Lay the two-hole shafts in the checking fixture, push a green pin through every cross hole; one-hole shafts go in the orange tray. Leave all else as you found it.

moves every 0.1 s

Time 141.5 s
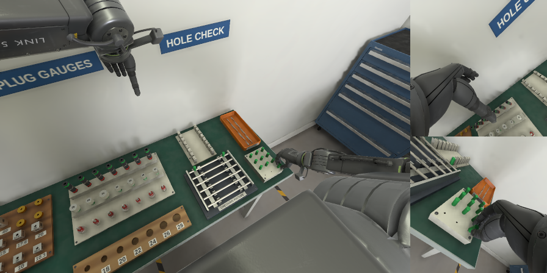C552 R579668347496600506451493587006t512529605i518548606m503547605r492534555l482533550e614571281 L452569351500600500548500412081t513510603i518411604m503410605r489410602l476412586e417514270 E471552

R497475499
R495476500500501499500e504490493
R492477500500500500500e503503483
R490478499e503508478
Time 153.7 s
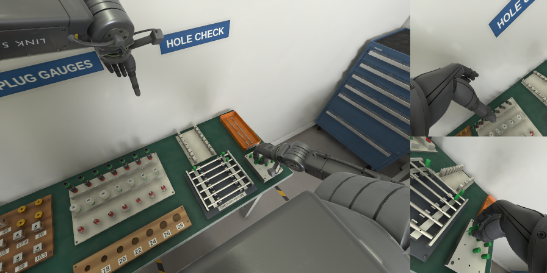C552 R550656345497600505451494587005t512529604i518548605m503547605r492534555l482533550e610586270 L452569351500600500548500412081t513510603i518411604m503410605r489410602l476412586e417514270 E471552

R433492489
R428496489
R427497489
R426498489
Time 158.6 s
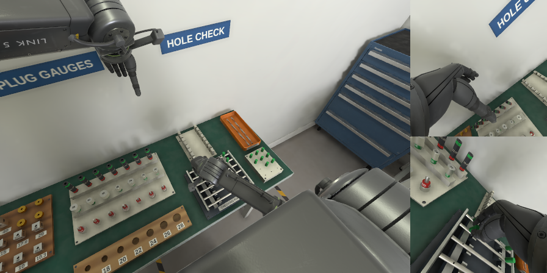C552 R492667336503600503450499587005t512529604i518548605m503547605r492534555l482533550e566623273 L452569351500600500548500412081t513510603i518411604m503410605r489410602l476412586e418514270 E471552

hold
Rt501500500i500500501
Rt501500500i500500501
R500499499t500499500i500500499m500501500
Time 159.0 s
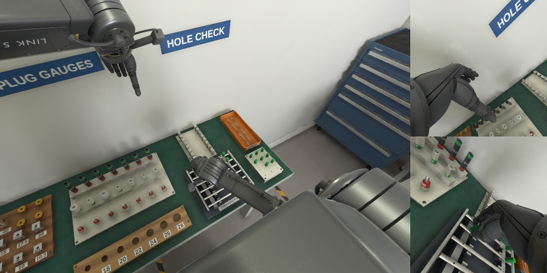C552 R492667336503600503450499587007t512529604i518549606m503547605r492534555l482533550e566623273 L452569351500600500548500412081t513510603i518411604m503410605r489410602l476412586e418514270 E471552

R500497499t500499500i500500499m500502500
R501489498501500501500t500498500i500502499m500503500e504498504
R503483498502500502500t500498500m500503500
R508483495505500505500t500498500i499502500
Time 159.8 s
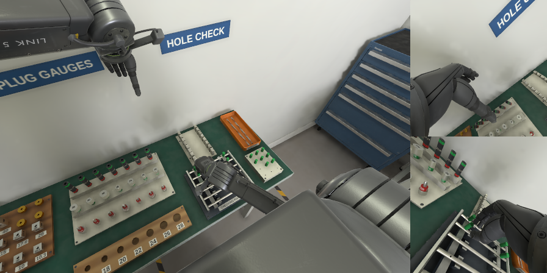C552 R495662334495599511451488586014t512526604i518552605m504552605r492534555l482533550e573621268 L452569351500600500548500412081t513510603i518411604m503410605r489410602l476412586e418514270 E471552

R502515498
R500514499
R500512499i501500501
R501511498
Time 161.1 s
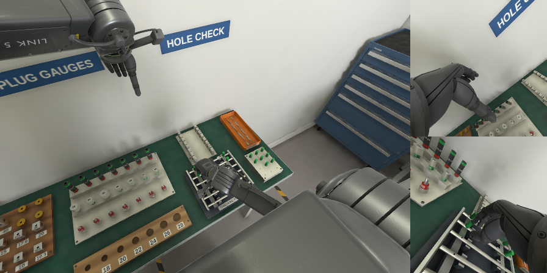C552 R496665335492599513451484586015t512525604i520554605m505553605r492534555l482533550e574621267 L452569352500600500548500412081t513510603i518411604m503410605r489410602l476412586e418514271 E471552

R524486504
R538487507498500498500i499499500
R552493510
R560497512
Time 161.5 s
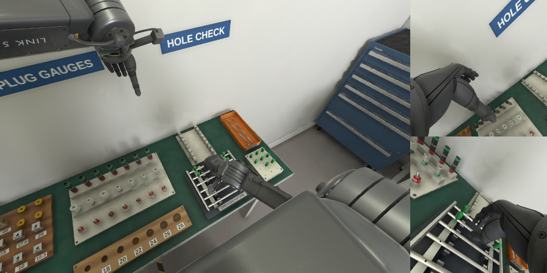C552 R506662336493599511451487586015t512525604i520554606m505553605r492534555l482533550e583616268 L452569351500600500548500412081t513510603i518411604m503410605r489410602l476412586e418514270 E471552

R564500514498500499500
R565501514
R565501514498500498500
R565501514498500498500
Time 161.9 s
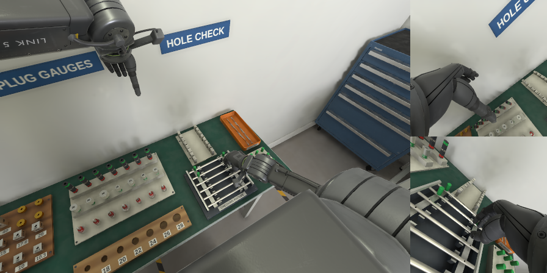C552 R524662340494599509451489586015t512525604i520553606m505553605r492534555l482533550e598604270 L452569352500600500548500412081t513510603i518411604m503410605r489410602l476412586e418514270 E471552

R565501514498500498500e536451515
R565501514
R564501514498500499500
R562502513498500499500
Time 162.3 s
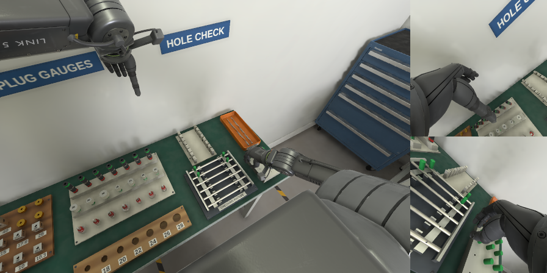C552 R548663346495600507451492587015t512525604i520553606m505553605r492534555l482533550e609588274 L452569351500600500548500412081t513510603i518411604m503410605r489410602l476412586e417514270 E471552

R555503512
R547505510
R534506507500500499500
R523505504
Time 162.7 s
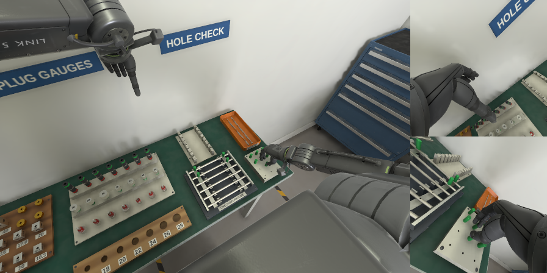C552 R564665349495600506451493587015t512525604i520553606m505553605r492534555l482533550e613577280 L452569351500600500548500412081t513510603i518411604m503410605r489410602l476412586e417514270 E471552

R513503501
hold
hold
hold
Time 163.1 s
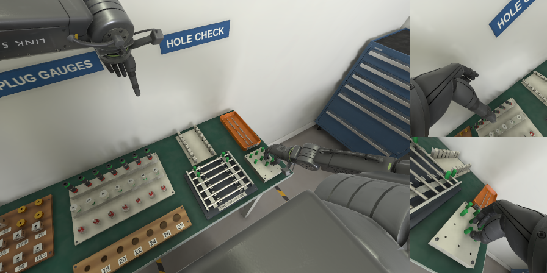C552 R567666350496600505451493587015t512525604i520553606m505553605r492534555l482533550e613575281 L452569351500600500548500412081t513510603i518411604m503410605r489410602l476412586e417514270 E471552

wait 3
R499502499
R499505499
R499509499
R500512499
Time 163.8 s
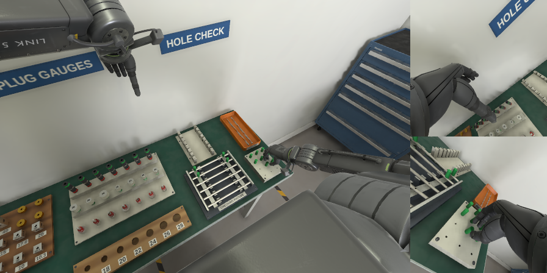C552 R567667350496600506450493587015t512525604i520553606m505553605r492534555l482533550e612576281 L452569351500600500548500412081t513510603i518411604m503410605r489410602l476412586e417514270 E471552

R500511499
R500509498
hold
hold
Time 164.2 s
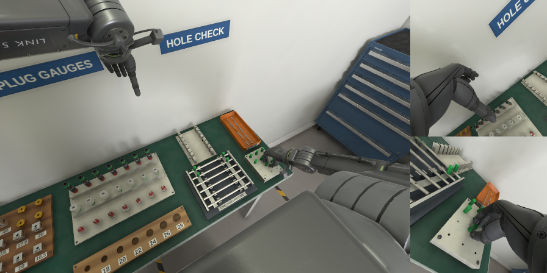C552 R567671350496600505451493587015t512525604i520553606m505553605r492534555l482533550e611579281 L452569351500600500548500412081t513510603i518411604m503410605r489410602l476412586e417514270 E471552

hold
hold
Rt501504500i498494500m498494500
hold
hold
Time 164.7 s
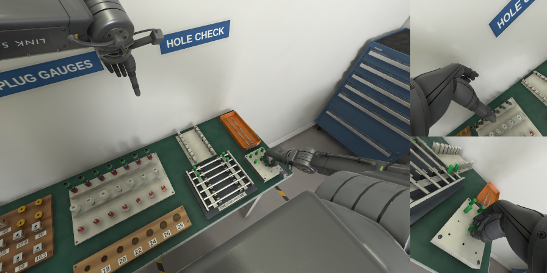C552 R567671350496600505451493587008t513528605i518549606m503548606r492534555l482533550e611579281 L452569351500600500548500412081t513510603i518411604m503410605r489410602l476412586e417514270 E471552

Rt500502500i499497499
Rt500504500i499496498
Rt500505499i499497498
Rt501507499i500497498
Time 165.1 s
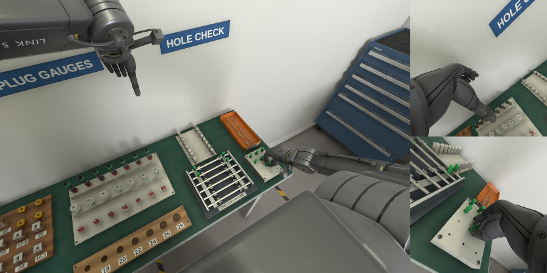C552 R567671350496600505451493587007t512529605i517549605m503547605r492534555l482533550e611579281 L452569351500600500548500412081t513510603i518411604m503410605r489410602l476412586e417514270 E471552

Rt501508498i500495498
Ri500494498
R499499499t501507497i500492498
hold
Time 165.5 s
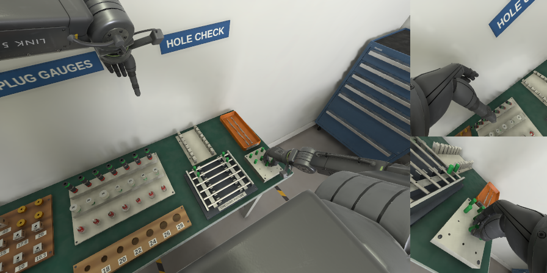C552 R567671350496600505451493587005t512530604i518549606m503547606r492534555l482533550e611579281 L452569351500600500548500412081t513510603i518411604m503410605r489410602l476412586e417514270 E471552

hold
hold
R500496499
R500492499
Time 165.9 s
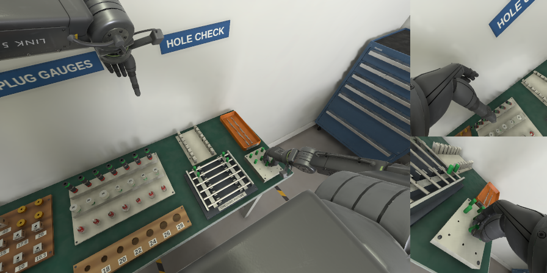C552 R567670350496600505451493587005t512530604i518549606m503547606r492534555l482533550e611579281 L452569351500600500548500412081t513510603i518411604m503410605r489410602l476412586e417514270 E471552

R500485498
R499479498
R495470498
R489465498
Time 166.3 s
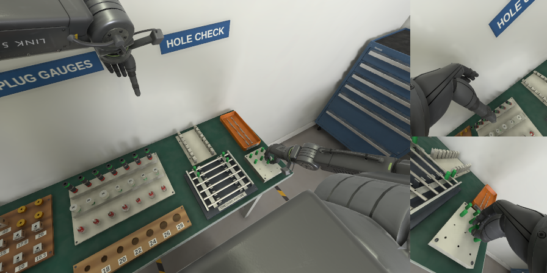C552 R566664350496600506451493587005t512530604i518549606m503547606r492534555l482533550e613575281 L452569351500600500548500412081t513510603i518411604m503410605r489410602l476412586e417514270 E471552

R476466497
R462472496
R448481495
R440489495
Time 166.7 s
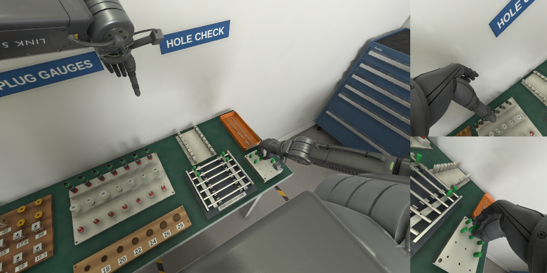C552 R557656349497600505451494587005t512530604i518549606m503547606r492534555l482533550e613575279 L452569351500600500548500412081t513510603i518411604m503410605r489410602l476412586e417514270 E471552

R436497495
R437501495
R444506495
R453509495
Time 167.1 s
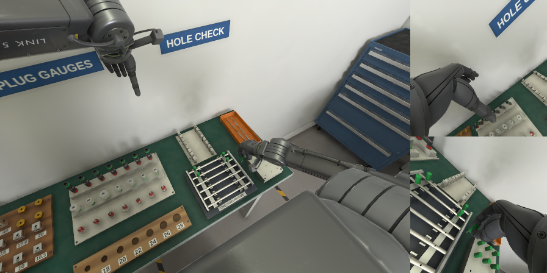C552 R536657348497600505451494587005t512530604i518549606m503547606r492534555l482533550e606590280 L452569351500600500548500412081t513510603i518411604m503410605r489410602l476412586e417514270 E471552

R466509496
R478507497
R489504498
hold
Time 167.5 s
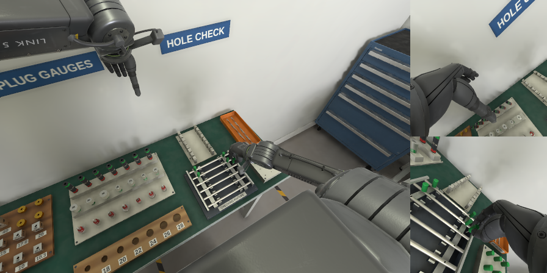C552 R529659347497600505451494587005t512530604i518549606m503547606r492534555l482533550e600598281 L452569351500600500548500412081t513510603i518411604m503410605r489410602l476412586e418514270 E471552

hold
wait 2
R499502498501500500500
R498504497502500499500
R497507496
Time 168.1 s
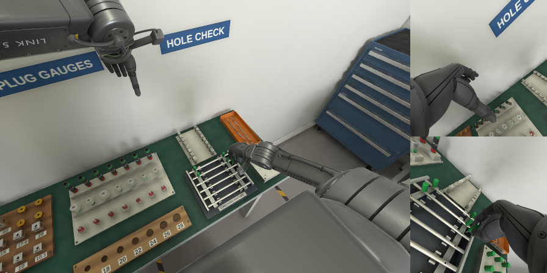C552 R528659347496600506451493587005t512530604i518549606m503547606r492534555l482533550e600599280 L452569351500600500548500412081t513510603i518411604m503410605r489410602l476412586e418514270 E471552

R496509496503500498500
R497508496
R498507497503500499500
hold
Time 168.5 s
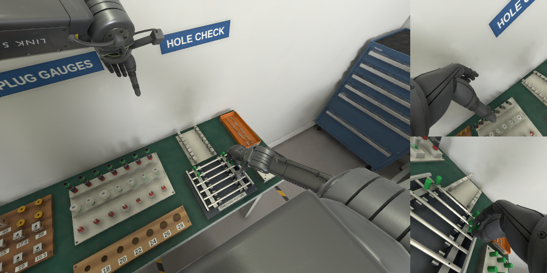C552 R528662347498600509450492586005t512530604i518549606m503547606r492534555l482533550e598601278 L452569351500600500548500412081t513510603i518411604m503410605r489410602l476412586e418514270 E471552

hold
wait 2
R499499498
hold
hold
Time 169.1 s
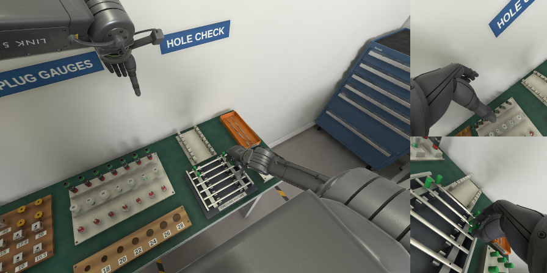C552 R527663347498600510450491586005t512530604i518549606m503547606r492534555l482533550e598602277 L452569351500600500548500412081t513510603i518411604m503410605r489410602l476412586e418514270 E471552

hold
R500499499
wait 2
R500501499
R500503499
R500504499
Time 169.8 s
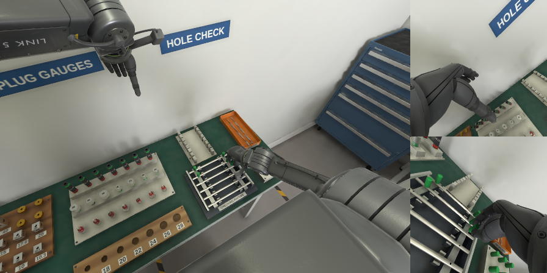C552 R527664347498600510450491586005t512530604i518549606m503547606r492534555l482533550e597602277 L452569351500600500548500412081t513510603i518411604m503410605r489410602l476412586e418514270 E471552

R499503499
hold
hold
hold
hold
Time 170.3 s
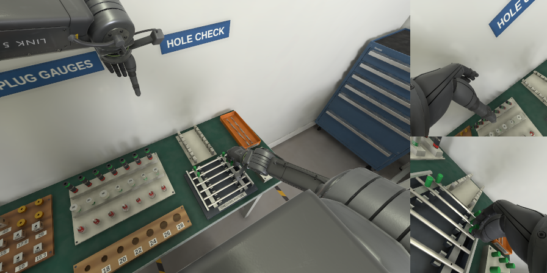C552 R527664347498600510450491586005t511530604i518549606m503547606r492534555l482533550e597603277 L452569351500600500548500412081t513510603i518411604m503410605r489410602l476412586e418514270 E471552

hold
R500502498500500499500
R500505498501500499500
R499507498
R499508498
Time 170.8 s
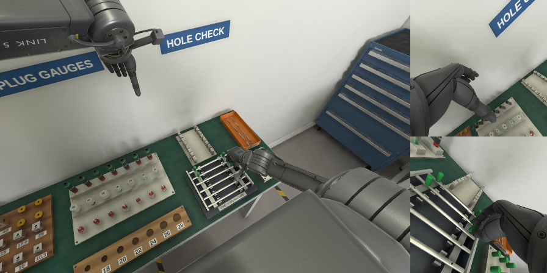C552 R527665347499599510450490586005t511531604i518549606m503547606r492534555l482533550e597603277 L452569351500600500548500412081t513510603i518411604m503410605r489410602l476412586e418514270 E471552

hold
hold
hold
hold
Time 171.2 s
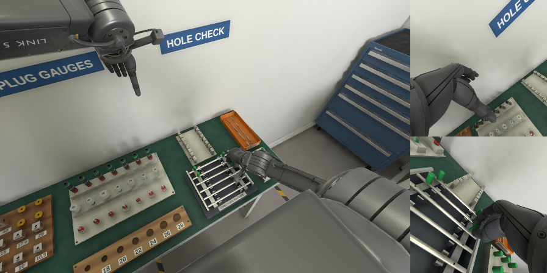C552 R527667347499599511450490586004t511531604i518549606m503547606r492534555l482533550e596604277 L452569352500600500548500412081t513510603i518411604m503410605r489410602l476412586e418514270 E471552

Rt501499501i499499500
Rt500499500i500499500
R500500499i500501500m500501500
R500497499t500500499m500502500
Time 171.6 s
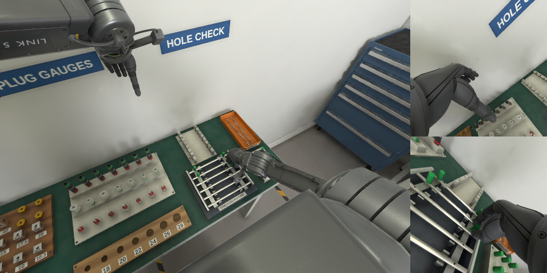C552 R527667347499599510450490586007t511529604i518549606m503548606r492534555l482533550e596604276 L452569351500600500548500412081t513510603i518411604m503410605r489410602l476412586e418514270 E471552

R501489498t500499500i500502500m500503500
R502481497500500501500t500498500i500503500m500503500
R507482495501500503500t500498500
R512489493502500506500i500502500m500503500e516485494
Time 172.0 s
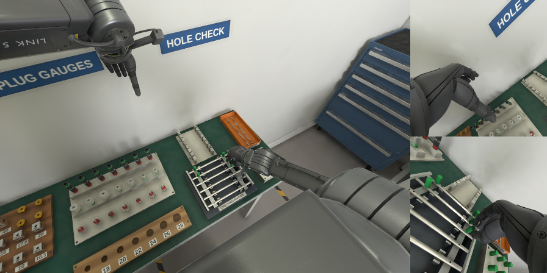C552 R529662346497599511450489586012t511527604i518552606m503551606r492534555l482533550e598602277 L452569351500600500548500412081t513510603i518411604m503410605r489410602l476412586e418514270 E471552

R512500493t501499500i501501500m501503500
R508509495501500504500m502502500
R503514497
R500516498t501499501
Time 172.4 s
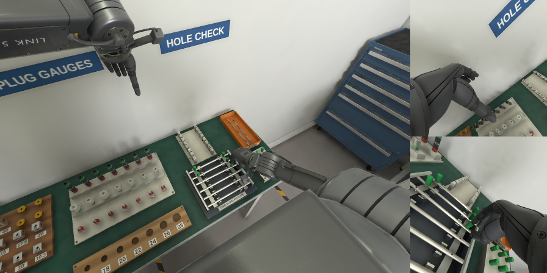C552 R531664345493599512451486586014t512527604i519553606m505553606r492534555l482533550e601599275 L452569351500600500548500412081t513510603i518411604m503410605r489410602l476412586e417514270 E471552

R500515498
R500512499t500499500i501500499
R501512498
Ri501500500
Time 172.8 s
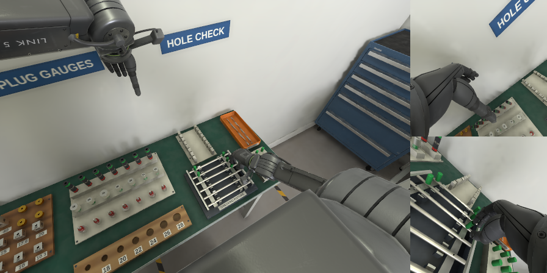C552 R531666346491599513451484586015t513525604i520553604m505553606r492534555l482533550e600601275 L452569352500600500548500412081t513510603i518411604m503410605r489410602l476412586e418514271 E471552

hold
hold
Ri501501502
hold
R501508497
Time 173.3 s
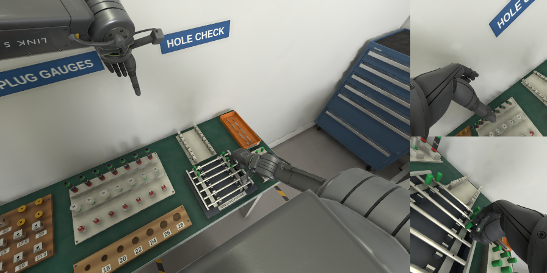C552 R531665346491599514451484586015t512525604i520552604m505553606r492534555l482533550e600601275 L452569352500600500548500412081t513510603i518411604m503410605r489410602l476412586e418514271 E471552

R501504497i501502502
R503499498
R508491499
R520487503
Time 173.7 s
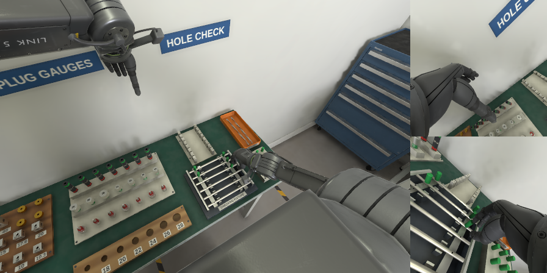C552 R532664345492599512451486586016t512525604i521554606m505553606r492534555l482533550e601600274 L452569352500600500548500412081t513510603i518411604m503410605r489410602l476412586e418514270 E471552

R535487506498500498500i499500500
R550492509497500498500i499499499
R560497512497500498500
R565500514497500498500
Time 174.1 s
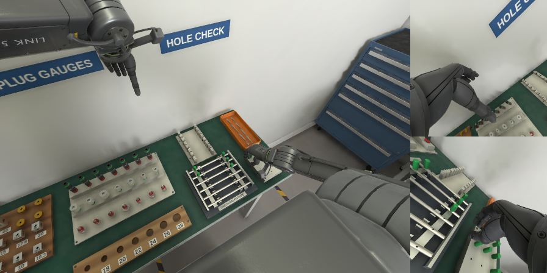C552 R548662349494599509451489586015t512525604i520553605m505553606r492534555l482533550e608588277 L452569351500600500548500412081t513510603i518411604m503410605r489410602l476412586e417514270 E471552

R566502515497500498500
R563504514497500497500
R557506512
R545506509
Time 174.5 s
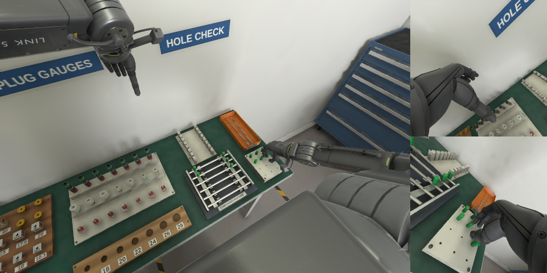C552 R568664353496600506451493587015t512525604i520553605m505553606r492534555l482533550e613573283 L452569351500600500548500412081t513510603i518411604m503410605r489410602l476412586e417514269 E471552

R532506506499500499500
R519504503
hold
hold
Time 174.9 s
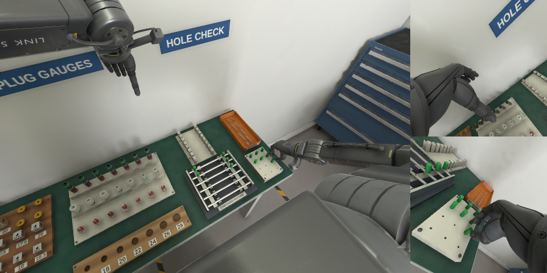C552 R574665355496600505450493587015t512525604i520553605m505553606r492534555l482533550e612569287 L452569351500600500548500412081t513510603i518411604m503410605r489410602l476412586e417514270 E471552

hold
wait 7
R499499497
hold
hold
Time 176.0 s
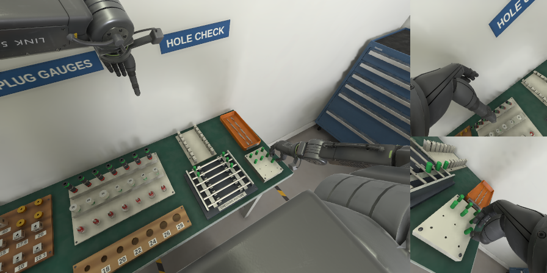C552 R574666354497600505451494587015t512525604i520553605m505553606r492534555l482533550e612569287 L452569351500600500548500412081t513510603i518411604m503410605r489410602l476412586e417514270 E471552

hold
R500500498
R500502498
R500505497
R500508497
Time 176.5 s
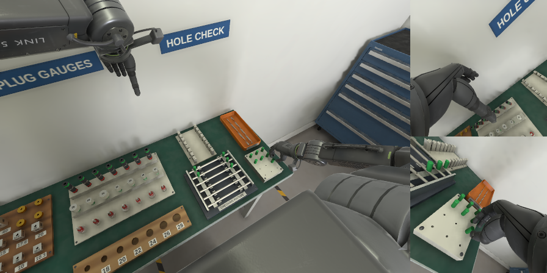C552 R574667354497600505451494587015t512525604i520553605m505553606r492534555l482533550e612570287 L452569351500600500548500412081t513510603i518411604m503410605r489410602l476412586e417514270 E471552

R499509497
R499509497
R499507498
R500505499
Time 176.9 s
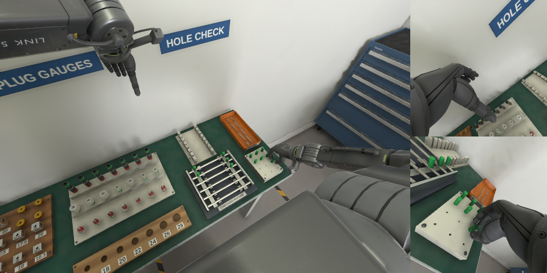C552 R574670354497600505451494587015t512525604i520553605m505553606r492534555l482533550e612573287 L452569351500600500548500412081t513510603i518411604m503410605r489410602l476412586e417514270 E471552

hold
hold
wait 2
Rt500504500i498495500m498494499
hold
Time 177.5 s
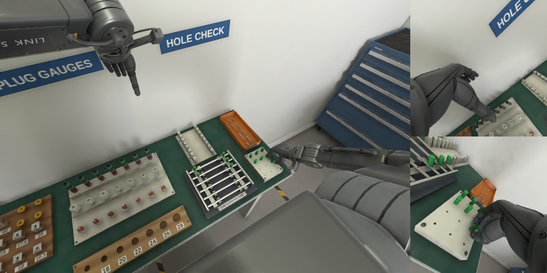C552 R574671354497600505451494587014t512526604i519552605m504552605r492534555l482533550e611573287 L452569351500600500548500412081t513510603i518411604m503410605r489410602l476412586e417514270 E471552

Rm499495500
hold
Rt500502500i499497499
Rt500504501i499495500
Rt501505500i499494499
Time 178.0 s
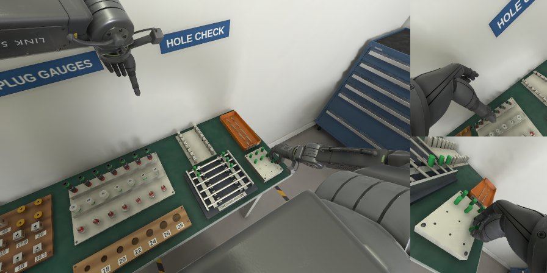C552 R574670354497600505451494587007t512529605i517549606m503548606r492534555l482533550e611573287 L452569351500600500548500412081t513510603i518411604m503410605r489410602l476412586e417514270 E471552

Rt501506500i500493499m500498500
Rt501506498i500493498m500498499
R500499498t501507497i500494497m500497498
hold
